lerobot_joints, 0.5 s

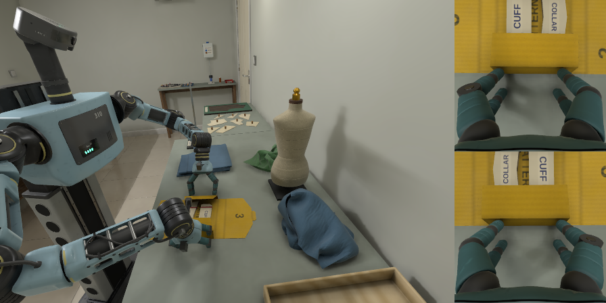R joints 50 46 -65 96 86 -72 32, 459 -121 23, -6 46 -89, 99 14 0, 80, tips 19 -48 131, 19 48 131, -19 48 131, -19 -48 131. L joints 38 52 -57 111 75 -67 55, 426 117 23, 6 -47 -88, -99 -13 0, 81, tips 19 49 131, 19 -48 131, -19 -48 131, -19 48 131. Torso joints 642. Base. Camera 676 -552 564, -18 87 -45, 98 17 -6
{"right_j1.pos": 50.1, "right_j2.pos": 46.2, "right_j3.pos": -64.8, "right_j4.pos": 96.2, "right_j5.pos": 86.1, "right_j6.pos": -71.6, "right_j7.pos": 32.4, "right_grip.pos": 71, "right_thumb_x.pos": 19.0, "right_thumb_y.pos": -48.4, "right_thumb_z.pos": 130.9, "right_index_x.pos": 18.6, "right_index_y.pos": 47.6, "right_index_z.pos": 131.0, "right_middle_x.pos": -18.6, "right_middle_y.pos": 48.0, "right_middle_z.pos": 131.2, "right_ring_x.pos": -18.6, "right_ring_y.pos": -48.4, "right_ring_z.pos": 131.4, "left_j1.pos": 38.5, "left_j2.pos": 52.1, "left_j3.pos": -57.5, "left_j4.pos": 111.4, "left_j5.pos": 74.8, "left_j6.pos": -66.6, "left_j7.pos": 54.8, "left_grip.pos": 73, "left_thumb_x.pos": 19.2, "left_thumb_y.pos": 49.3, "left_thumb_z.pos": 131.1, "left_index_x.pos": 18.6, "left_index_y.pos": -48.1, "left_index_z.pos": 130.9, "left_middle_x.pos": -18.6, "left_middle_y.pos": -47.8, "left_middle_z.pos": 130.9, "left_ring_x.pos": -18.6, "left_ring_y.pos": 48.0, "left_ring_z.pos": 131.3, "t1.pos": 641.8, "forward.pos": 0.0, "left.pos": 0.0, "turn_left.pos": 0.0}

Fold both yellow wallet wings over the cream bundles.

{"right_j1.pos": 53.3, "right_j2.pos": 43.6, "right_j3.pos": -67.0, "right_j4.pos": 98.9, "right_j5.pos": 81.8, "right_j6.pos": -74.3, "right_j7.pos": 39.5, "right_grip.pos": 72, "right_thumb_x.pos": 18.3, "right_thumb_y.pos": -47.5, "right_thumb_z.pos": 131.1, "right_index_x.pos": 18.6, "right_index_y.pos": 48.6, "right_index_z.pos": 131.0, "right_middle_x.pos": -18.6, "right_middle_y.pos": 47.7, "right_middle_z.pos": 131.3, "right_ring_x.pos": -18.6, "right_ring_y.pos": -48.7, "right_ring_z.pos": 131.6, "left_j1.pos": 42.5, "left_j2.pos": 47.2, "left_j3.pos": -59.3, "left_j4.pos": 111.3, "left_j5.pos": 70.8, "left_j6.pos": -72.9, "left_j7.pos": 60.9, "left_grip.pos": 71, "left_thumb_x.pos": 19.1, "left_thumb_y.pos": 48.7, "left_thumb_z.pos": 131.2, "left_index_x.pos": 18.6, "left_index_y.pos": -48.1, "left_index_z.pos": 130.3, "left_middle_x.pos": -18.6, "left_middle_y.pos": -47.7, "left_middle_z.pos": 131.0, "left_ring_x.pos": -18.6, "left_ring_y.pos": 47.9, "left_ring_z.pos": 131.4, "t1.pos": 641.7, "forward.pos": 0.0, "left.pos": 0.1, "turn_left.pos": 0.0}
